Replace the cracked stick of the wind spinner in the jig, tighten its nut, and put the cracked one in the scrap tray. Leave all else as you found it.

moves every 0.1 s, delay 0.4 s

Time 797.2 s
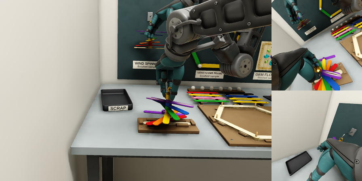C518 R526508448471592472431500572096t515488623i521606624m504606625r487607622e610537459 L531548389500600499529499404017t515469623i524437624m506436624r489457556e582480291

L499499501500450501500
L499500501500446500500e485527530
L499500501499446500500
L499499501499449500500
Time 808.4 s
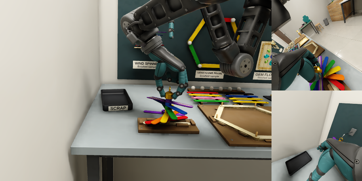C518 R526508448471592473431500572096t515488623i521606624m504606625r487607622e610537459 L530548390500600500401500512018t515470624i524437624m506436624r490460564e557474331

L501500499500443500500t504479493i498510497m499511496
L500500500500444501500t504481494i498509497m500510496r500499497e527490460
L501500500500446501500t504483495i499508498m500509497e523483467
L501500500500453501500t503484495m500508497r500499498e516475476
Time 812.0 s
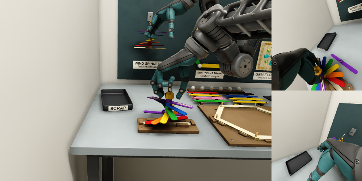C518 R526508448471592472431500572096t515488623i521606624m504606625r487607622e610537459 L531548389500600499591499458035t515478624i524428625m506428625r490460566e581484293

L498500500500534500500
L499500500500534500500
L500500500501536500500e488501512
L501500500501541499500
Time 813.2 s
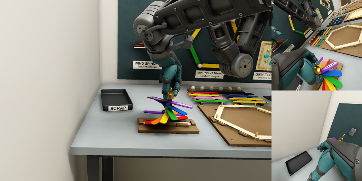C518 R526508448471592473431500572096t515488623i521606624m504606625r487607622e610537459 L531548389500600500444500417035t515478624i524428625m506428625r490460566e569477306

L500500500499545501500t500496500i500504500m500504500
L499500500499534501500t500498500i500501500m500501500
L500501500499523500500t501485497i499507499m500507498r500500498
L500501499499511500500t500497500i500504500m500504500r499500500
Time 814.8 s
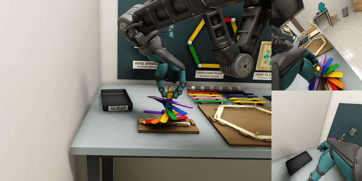C518 R526508448471592472431500572096t515488623i521606624m504606625r487607622e610537459 L530548390500600499403500474016t515467623i524435625m505436624r490460562e560476323

L501499500500447500500t503486496i498507498m500506498r500499498e523484468
L501500500501453500500t503488496i498507498e516478477
L501500500501461501500r500499499
L501500500500466501500m500505498r500499499
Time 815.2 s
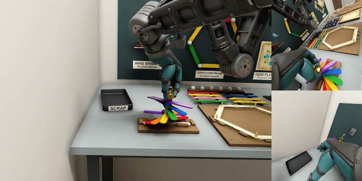C518 R526508448471592472431500572096t515488623i521606624m504606625r487607622e610537459 L530548389500600499451499413017t514468623i524436625m506437624r490459558e570476304

L501500501500468500500t502485496m499506498e509500491
L501500501500467499500t502484495i498509497m499507497e512519492
L501500501500466499500e515534493
L501500501500465500500t503484495m500507497e513534497
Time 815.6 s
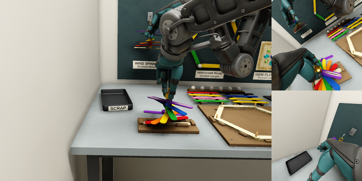C518 R526508447471592472431500572096t515488623i521606624m504606625r487607622e610537459 L530548389500600499515499401018t515469623i524436625m506437625r490458556e576469294

L500500500500460501500t504483494
L499500500500454501500t504482494i499510497
L499500501500449501500m500507497
L499499501499446500500e482526530
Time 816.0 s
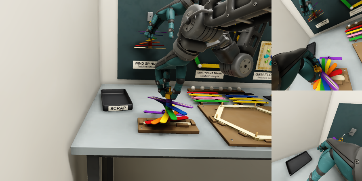C518 R526508448471592472431500572096t515488623i521606624m504606625r487607622e610537459 L531548389501600499558499418017t515469624i523436625m506437624r490457556e580474291

L499499501499447500500
L499499501499450500500t502484495i498509498e479522539
L500500501499461500500t501493498i499504499m500503499
L501500501499473500500t500501500i500499500m500499500
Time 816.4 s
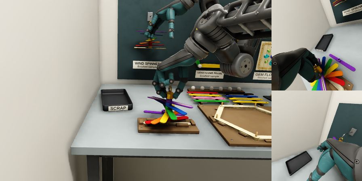C518 R526508447471592473431500572096t515488623i521606624m504606625r487607622e610537459 L531548389500600500594500467017t515468624i524436625m506437624r490457556e581486294

L500500500499485500500t500503500i500498500m500497500
Lt500504500i500496500m500496500
L500500499t501507500i500493500m500493500r500501503
Lt500507500i500495500r500501505
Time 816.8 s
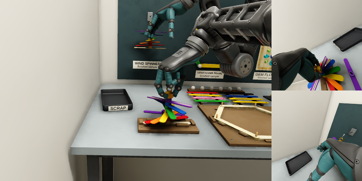C518 R526508448471592473431500572096t515488623i521606624m504606625r487607622e610537459 L531547390500600501594500533018t515469624i524436625m506437624r490457556e574495308

Lm500496501r500501506
L500500501500503500500r500501506
L500500501500510499500r500501505
L500500500500519499500t500500501r500501504
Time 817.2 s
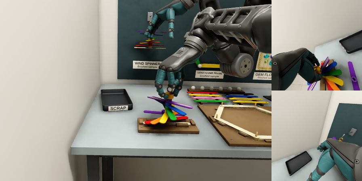C518 R526508448471592473431500572096t515488623i521606624m504606625r487607622e610537459 L531547390499600500589501545027t515473624i524431625m506432624r490457556e573497312

L500500499500531500500e509483474
L500501499500541500500
L500500498500548500500
L501500499501552500500e519474466
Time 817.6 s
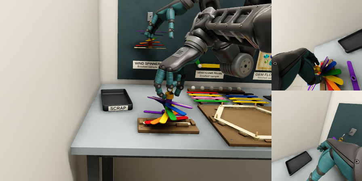C518 R526508448471592473431500572096t515488623i521606624m504606625r487607622e610537459 L531547390500600500592500540035t515478624i524429625m506428625r490459564e574496311

L501500499501552500500
L500499500501549500500e507471482
L499499500501544499500
L498499500501538499500
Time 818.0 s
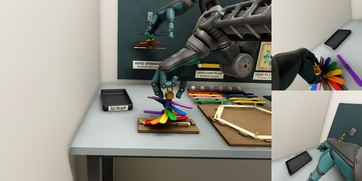C518 R526508448471592472431500572096t515488623i521606624m504606625r487607622e610537459 L531548390500600499599500488035t515478625i524429625m506428625r490460566e578489299

L499500499501535500500e493482502
L499500500501534500500
L499500499500534500500
L499500500500535500500
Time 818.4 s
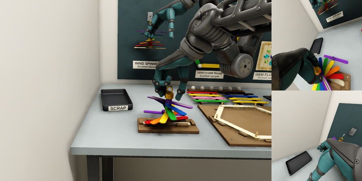C518 R526508448471592472431500572096t515488623i521606624m504606625r487607622e610537459 L531548390500600499569499428035t515478625i524429625m506428625r490460566e582478291

L500500501501538500500e487505514
L500499501501541499500
L499499501500544500500
L500500501500549500500e477510532
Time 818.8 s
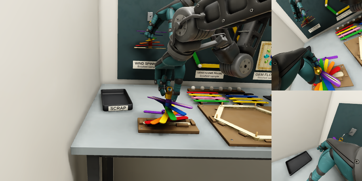C518 R526508448471592473431500572096t515488623i521606624m504606625r487607622e610537459 L530548389500600499527499404035t515478625i524429625m506428625r490460566e579472292

L500500501501553500500
L499500501501555500500e473501543
L499501500500555500500
L499500500499554500500
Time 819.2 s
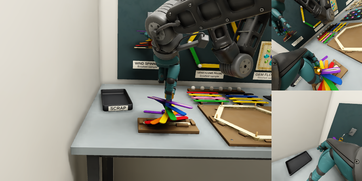C518 R526508447471592473431500572096t515488623i521606624m504606625r487607622e610537459 L530547389500600499472499404035t515478625i524429625m506428625r490460566e573476299

L500500500499552500500e482494541
L500500501499548501500
L499500500499540501500t500494500i500504500m500505500
L500500500500529500500
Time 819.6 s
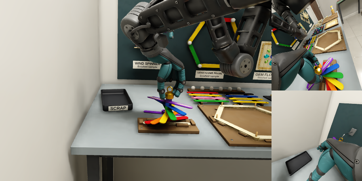C518 R526508448471592473431500572096t515488623i521606624m504606625r487607622e610537459 L530547390500600501414500450035t515478625i524429625m506428625r490460566e563477316

L500500500500518500500t500494500i500504500m500505500
Lt500495500i500504500m500505500
Li500504500m501505500
L500501499499496500500t500499499i500501500m500501499
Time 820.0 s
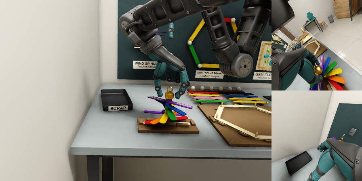C518 R526508448471592473431500572096t515488623i521606624m504606625r487607622e610537459 L530547390500600500401500514033t515477625i524429625m506429625r490460566e558475331

L500501499500488500500t501490497i499504499m500504498r500500499e501498494
L500501499500476500500t502482494i499507498m500507497r500500497
L500500499500464500500t502481494i499508498m500508497
L501500499500454500500t502485496r500500497
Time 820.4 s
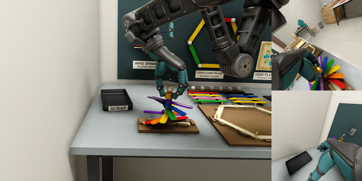C518 R526508448471592473431500572096t515488623i521606624m504606625r487607622e610537459 L530547390500600500405500530021t515471625i524434625m506435626r490460566e557475333

L501500499500448500500r500500497e516504460
L501500499500445500500t503484495i498508497m499508497
L501500500500444500500t503483494r500500497
L501500500500444500500r500499497e527497455
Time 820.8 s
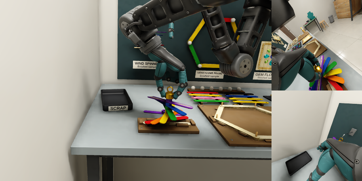C518 R526508448471592472431500572096t515488623i521606624m504606625r487607622e610537459 L530547390500600500400500500018t515468624i524435625m506436625r490460563e558476328

L501500500500444500500t503484495i499508498
L501500499500445501500r500499497
L501500500500449501500t503483494i499509497r500499498e521480470
L501500500501457501500
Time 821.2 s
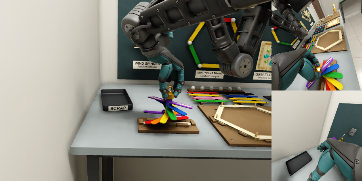C518 R526508448471592472431500572096t515488623i521606624m504606625r487607622e610537459 L530547389500600499427499431017t514468624i523435625m506437625r490459560e566478311

L500500500501463500500
L501500501500466500500e509498491
L502500502500467500500t502488496i499507498m500506498r500499499e512513491
L501500502500465500500e515530493
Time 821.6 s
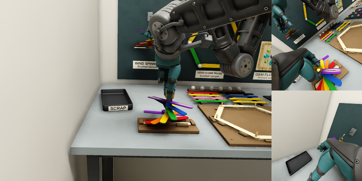C518 R526508448471592472431500572096t515488623i521606624m504606625r487607622e610537459 L530548389500600498495498400017t515468624i524435625m505437625r490458557e575473296

L500500500500464500500t503485495i499508498m500507497e517540496
L500500500500460500500t504481494i498510498m500509497
L500500500500455500500t504480493i498511497
L499499501500450501500
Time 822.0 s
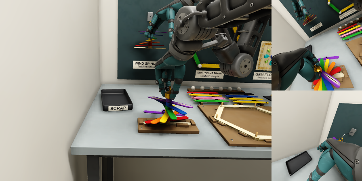C518 R526508448471592472431500572096t515488623i521606624m504606625r487607622e610537459 L531547389500600499543499410017t515468624i524435625m505437625r490458556e579471291

L499500501499447501500t503482494i498510497
L499500501499447500500t502483495m500508497e481527535
L500500501499449500500t502484495i498509497m500507497
L500500500499457500500t501491498i499505499m500504499
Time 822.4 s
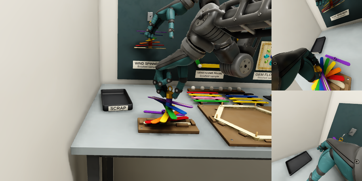C518 R526508448471592473431500572096t515488623i521606624m504606625r487607622e610537459 L531547390501600500584499446017t515468624i524435625m505437625r490457555e583485292

L500500500499470500500t500499500i500501500m500501500
L500500500499482499500t500501500i500498500m500498500
L500500499499492499500t501503500i500496500m500496500
Lt501507500i500492500m500492500r500501502
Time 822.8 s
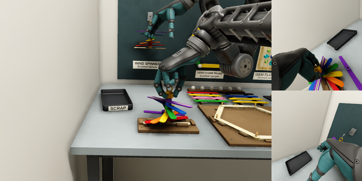C518 R526508448471592473431500572096t515488623i521606624m504606625r487607622e610537459 L531547390500600501599500516017t515468624i523435625m505437625r490457555e578496304

L500500500t501508500i500493500r500502506
Li500497500m501495500r500502507
Lt500503500r500502507
L500500500500503500500r500501505e499495497
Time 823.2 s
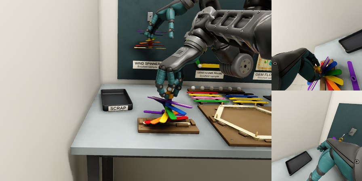C518 R526508448471592473431500572096t515488623i521606624m504606625r487607622e610537459 L531547390500600500590500545022t514471624i523433625m505435625r490457555e575501312

L500500500500510500500
L500500499500520500500
L501501499500532500500r500500501
L501500499500541500500e514479466
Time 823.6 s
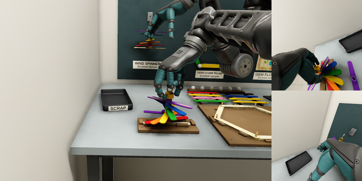C518 R526508448471592473431500572096t515488623i521606624m504606625r487607622e610537459 L531547390500600500590500545036t515478624i523428625m506428625r490459562e575501312

L500500499500548500500
L499500499501552500500
L500500499501553500500e515472472
L500499499501550500500e506468481
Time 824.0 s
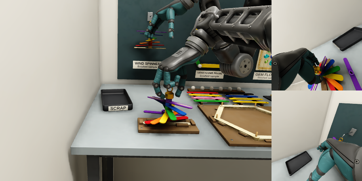C518 R526508448471592472431500572096t515488623i521606624m504606625r487607622e610537459 L531547390500600500598500520036t515479624i523428625m506428625r490460565e577497306

L500499499501545500500
L499500500501542499500e491471498
L499500500501539499500e485468504
L498499500501536500500
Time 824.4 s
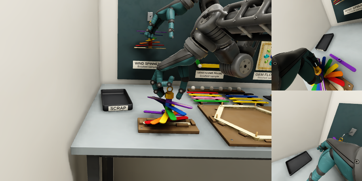C518 R526508448471592472431500572096t515488623i521606624m504606625r487607622e610537459 L531548390500600499587499451036t515479624i523428625m506428625r490460566e583486293

L498499499500533500500
L500501500500535500500
L500500501501539500500
L499500501501543500500e483510521
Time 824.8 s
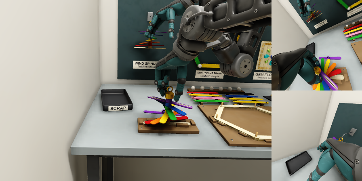C518 R526508448471592473431500572096t515488623i521606624m504606625r487607622e610537459 L531548389500600499544499410036t515479624i523428625m506428625r490460566e580474291

L499500501500547499500
L499499501500551500500
L500500501500553500500e473503540
L500500500500554500500
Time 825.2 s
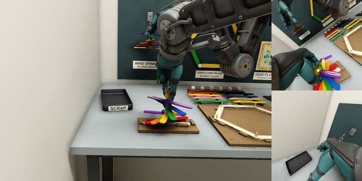C518 R526508448471592473431500572096t515488623i521606624m504606625r487607622e610537459 L530547389500600499496499400036t515479624i523428625m506428625r490460566e576475295

L499500500500554500500
L499500500500553500500e479496544
L500500501499549500500
L499500500499544501500t500495500i500504500m500504500
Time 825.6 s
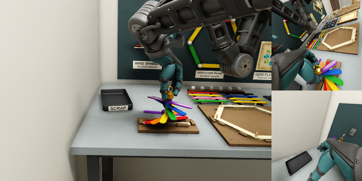C518 R526508448471592473431500572096t515488623i521606624m504606625r487607622e610537459 L530547390500600500433500426036t515479624i523428625m506428625r490460566e567478309

L500501500499533501500m500505500
L500500500499522501500t500495500i500504500
L500500499500511500500t500496500i500504500m500505500
L500500500500504500500t500496500i500504500m500505500
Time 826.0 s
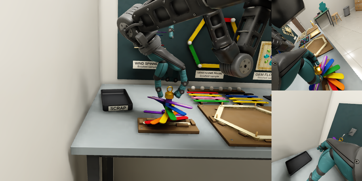C518 R526508448471592473431500572096t515488623i521606624m504606625r487607622e610537459 L530547390501600501400501490036t515479624i523428625m506428625r490460566e559476326

L500501500500498500500t500496500i500504500
L500501500500493500500t500493498i500503499m500503499r500500499e501498496
L499500499500481500500t501484495i499506498m499506497r500500497
L499500499499469500500t502483495i499507498m499507497
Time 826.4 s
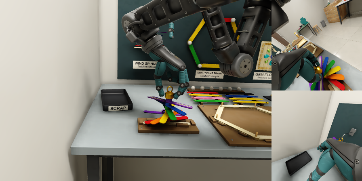C518 R526508448471592473431500572096t515488623i521606624m504606625r487607622e610537459 L530547390500600500403500525025t515473624i523433625m506433625r490460566e557476332

L500500499500458500500t502484495i499508498m500508497r500500497e511504470
L501500500500450501500i499509498m500508497r500500497
L501500499500446500500t503484495m500509497
L501500499500445500500t503482494i498509497r500500497e524501454
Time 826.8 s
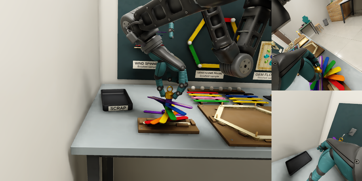C518 R526508448471592473431500572096t515488623i521606624m504606625r487607622e610537459 L530547390500600500401500514019t515470624i524436625m506436625r490460565e558476331

L501500499500445500500
L501500500500445500500t503483495r500499497
L501500500501448500500t503484495i499508498m500508497e526492463
L501500500501451501500t503485495m500507497r500499498e521483470
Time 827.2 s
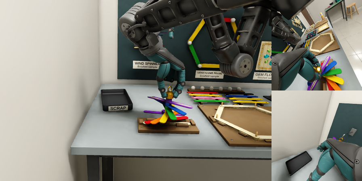C518 R526508448471592472431500572096t515488623i521606624m504606625r487607622e610537459 L530547390500600499413499450017t514469624i524437625m506437625r490460561e563478316

L501500500500456501500i499507498r500499498
L501500500500461500500t502486496e511483485
L501500500500465500500t502487496m500506498r500499499
L502500500500466500500i499506498r500499499e511503490
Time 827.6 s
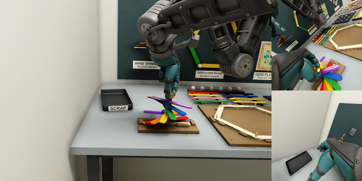C518 R526508448471592472431500572096t515488623i521606624m504606625r487607622e610537459 L530547389500600499472499404017t515469624i523437625m506437625r490459558e573476300

L502500501500466500500e515524491
L501500501500464500500e515534495
L500500500500461500500
L500500500500456500500
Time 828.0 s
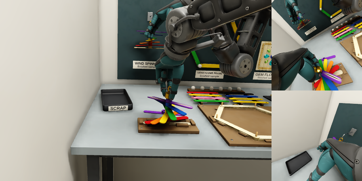C518 R526508448471592472431500572096t515488623i521606624m504606625r487607622e610537459 L530547389500600499528499404018t515469624i524437625m506437625r490458556e577469293

L499500501500451501500
L499500501499447501500
L499500501499446500500
L499500501499449500500e480525537
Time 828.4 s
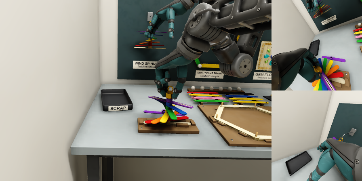C518 R526508448471592473431500572096t515488623i521606624m504606625r487607622e610537459 L531547389501600499570499429018t515469624i524436625m506437625r490457555e583479290

L500500500499454500500t502490497i499505498m500505498
L500500500499465500500t501497499i500502499m500502499
L501500500499477500500t500501500i500499500m500499500
L500500500499488500500t500503500i500497500m500497500
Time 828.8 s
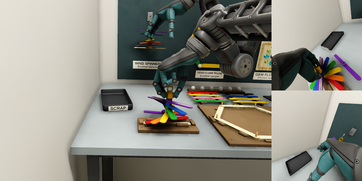C518 R526508448471592473431500572096t515488623i521606624m504606625r487607622e610537459 L531547390500600500600500492018t515469624i524436625m507437625r490457555e579491299

Lt500504500i500495500m500495500
Lt500507500i500492500m500492500r500502505
Li500495500m500494500r500501505
Lr500501505
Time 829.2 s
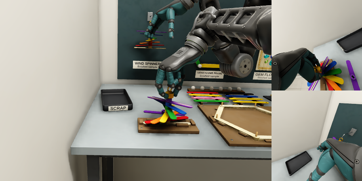C518 R526508448471592473431500572096t515488623i521606624m504606625r487607622e610537459 L531547390499600500591500541020t515471624i524436625m507436625r490457555e575498311

L500500500500505499500r500501506
L500500500500513499500e502491489
L500500499500525500500r500501504
L500500499500536500500r500500502
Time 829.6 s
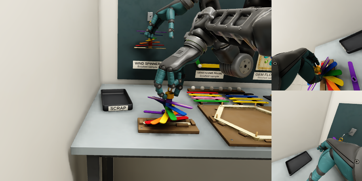C518 R526508448471592473431500572096t515488623i521606624m504606625r487607622e610537459 L531547390499600500589501545033t515477624i524429625m507429625r490459559e574499312

L501500499500546500500e517476463
L501500499501553499500
L500499499501554500500
L500499499501551500500e511472477
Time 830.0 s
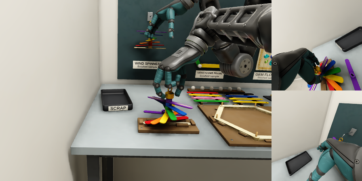C518 R526508448471592472431500572096t515488623i521606624m504606625r487607622e610537459 L531547390500600500596500528035t515478624i524429625m507428625r490460565e575496308

L500500500501547499500
L499500499501542499500e497473493
L499500499501537500500
L499499499501535500500
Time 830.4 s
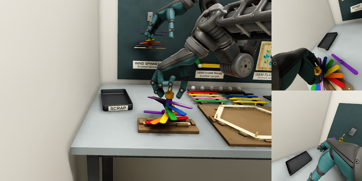C518 R526508447471592472431500572096t515488623i521606624m504606625r487607622e610537459 L531547389500600499592499460035t515478624i524429625m507428625r490460566e582486294

L499500500501535500500
L498500500501536500500
L499500501500536499500e487502513
L500499501500540499500
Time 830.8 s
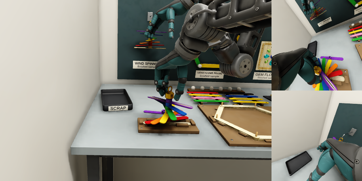C518 R526508448471592472431500572096t515488623i521606624m504606625r487607622e610537459 L531547389500600499553499415035t515478624i524429625m507428625r490460566e581476290

L500499501501547500500
L500500501501553500500e475509533
L500500501501556500500
L499499501500557500500e471500545
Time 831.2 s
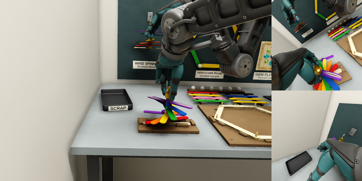C518 R526508447471592473431500572096t515488623i521606624m504606625r487607622e610537459 L530547389500600499506499400035t515478624i524429625m507428625r490460566e577475294

L499500501500558500500
L499500501500556500500
L500501500500551500500e482495540
L500501499499541501500t500491500i499509500m500505500
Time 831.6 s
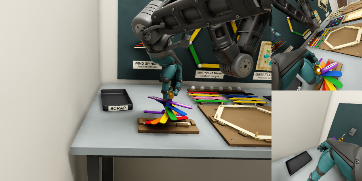C518 R526508448471592473431500572096t515488623i521606624m504606625r487607622e610537459 L530547389500600500440500420035t515478624i524429625m507428625r490460566e568478307

L499500499499530501500
L500500500499518500500t500496500i500503500
Lt500497500m500505500
Lt500502500
